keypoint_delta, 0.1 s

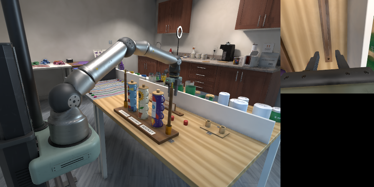R 224 336 1007, 0 100 0, 82 0 57, 44. Base. Camera 455, 0 31 95, 100 -1 0

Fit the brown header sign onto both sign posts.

R485504523500501499500501499 B500500500
